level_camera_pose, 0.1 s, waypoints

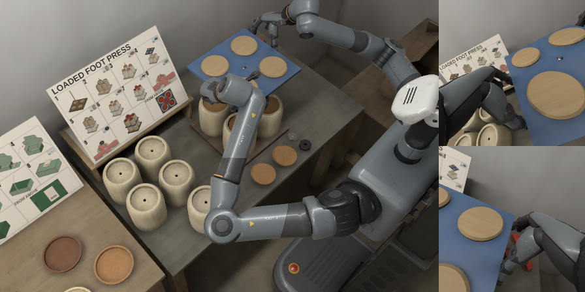R 155 1058 1102, -19 97 -16, -60 2 80, 96, tips 17 -18 119, 28 97 125, 6 107 124, -13 40 66. L 3 1051 836, 15 98 16, 73 0 -68, 59, tips 18 7 122, 28 -93 126, 6 -44 75, -13 -40 67. Base. Camera 1399, 0 84 53, 100 0 0
R539764525481597484440502580096t500500500i500500500m500500500r500500500 L501763459515598516573500432059t500500500i500500500m500500500r500500500 B500500500

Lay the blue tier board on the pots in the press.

R538767524480597483442502581096t513499500i500499501 L503766460516597516570501429060t500501500i500498499r500500499
